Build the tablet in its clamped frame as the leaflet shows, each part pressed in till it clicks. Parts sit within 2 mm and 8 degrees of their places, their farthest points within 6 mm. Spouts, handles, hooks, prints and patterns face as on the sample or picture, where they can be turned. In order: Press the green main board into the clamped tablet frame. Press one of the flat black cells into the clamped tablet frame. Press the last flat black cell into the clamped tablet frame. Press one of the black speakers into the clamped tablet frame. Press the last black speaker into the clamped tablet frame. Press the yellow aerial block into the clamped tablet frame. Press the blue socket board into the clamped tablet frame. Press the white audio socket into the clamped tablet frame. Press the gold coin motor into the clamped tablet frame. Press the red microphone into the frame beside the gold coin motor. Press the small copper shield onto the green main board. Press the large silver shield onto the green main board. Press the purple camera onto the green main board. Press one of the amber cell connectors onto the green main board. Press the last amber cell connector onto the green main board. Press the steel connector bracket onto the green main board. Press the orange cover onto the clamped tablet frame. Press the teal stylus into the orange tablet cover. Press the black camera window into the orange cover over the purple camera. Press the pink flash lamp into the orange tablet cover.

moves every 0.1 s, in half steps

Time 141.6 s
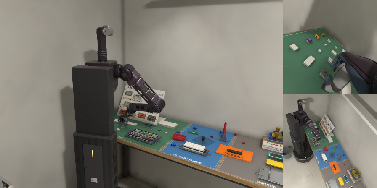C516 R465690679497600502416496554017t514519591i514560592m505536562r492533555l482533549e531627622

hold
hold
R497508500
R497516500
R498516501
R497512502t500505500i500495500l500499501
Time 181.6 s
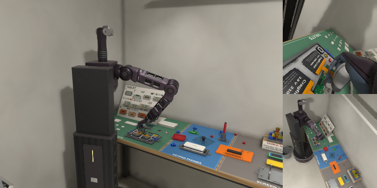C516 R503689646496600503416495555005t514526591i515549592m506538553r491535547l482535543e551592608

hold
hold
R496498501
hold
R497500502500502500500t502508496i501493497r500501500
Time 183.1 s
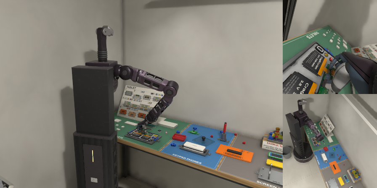C516 R503691646496600504422495562009t515524590i516551592m506538553r492536547l482535543e550594605

R498500501t500501500i500503501
R500498500
R497494502499500498500i500503501
R497490502496500495500t500504500i499496500m499499510r500498508l500498507
R494492505495500496500t500505500i499494499
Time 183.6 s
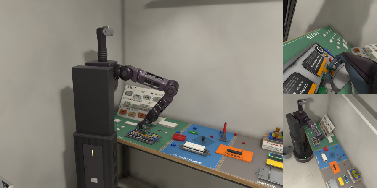C516 R503690646497600503422496562007t515525590i516553593m505537555r492535549l482534545e551592608

R494496505494502495500i500494499
R497498502494500492500i500494499m500500502e509486548
R501498502493500490500t499502500i500495500
R501498502493500490500t499502500i500496500
R498500501493500490500t500503500
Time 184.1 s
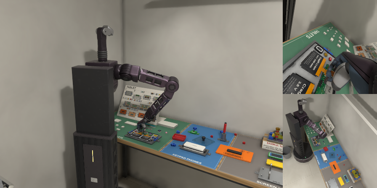C516 R503689646504600497422505562000t514530590i516544592m505536562r492534555l482533550e553589618

R497500502494500492500t500504500
R498500501492500493500t500504500
R498498501494500495500t500504500
Rt501501499i501497498
R498504501t501502498i501496497m500500498r500500498l501501499
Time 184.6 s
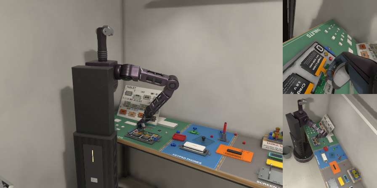C516 R503689646509599492423512562000t514534591i516544592m505536562r492534555l482533550e553588624

R500512500i501496498l501500498
R498516501502500503500m500500497r500500498l501500498
R497516502510500510500r500500498l500500498
R497518500512500513500m500500498r500500498
R500522497508498511500t500507498i500497498l500501499
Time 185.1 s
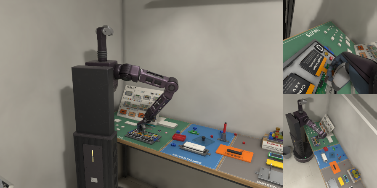C516 R502691647503600499422503563000t515532589i517540590m505536558r492534552l482533547e553591618

R504524495505498506500t501510497i501494497m500500498r500501498l500501498
Rm500500497r500500498
R503516498r500500498l500501498
R503504498m500500498r500500498
R502490499t501507497i501495497l500500499
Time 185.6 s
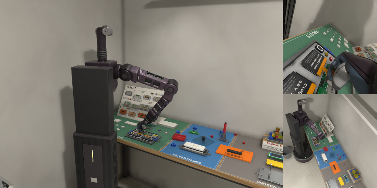C516 R503691647499600501422498562000t514533589i516542590m505537555r492534549l482534545e552592612

R500474500t501501499i500500499m500500502r500500502l501499502
R497472500499500498500t501495500i499507500m500500506r500499506l500499502
R496484501t500493501i498510501m500500507l500499505
hold
R498498501r500500502
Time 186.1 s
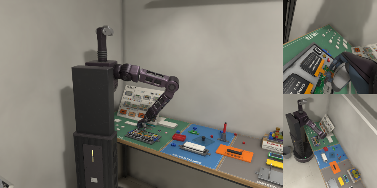C516 R503687646500600500422500562003t514528591i515551591m505536562r492534554l482533549e553588614

Rt500499500i500501500
R497498502
R495498506501502502500
R490494513501502504500
R486490518502502509500
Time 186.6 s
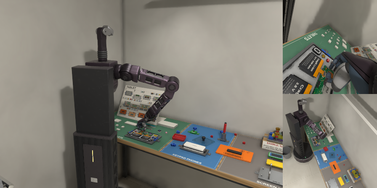C516 R503687647498600501422498563005t514527591i515552592m505536562r492534556l482533550e553588614

R482488526503502510500
R483486528501502512500
R484484532500502510500
R488486531499504508500e498508497
R494488532498506504500e497510492
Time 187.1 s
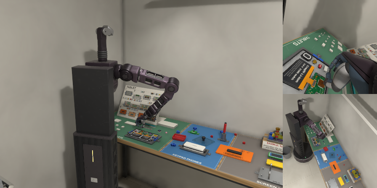C516 R499683655489599502424490565005t514527591i515552592m505536562r492534556l482533550e552590612

R503492528494508499500e496510488
R513494530496512495500e497506490
R521496532497516492500e497506490
R527496532497516490500
R529496528499516488500
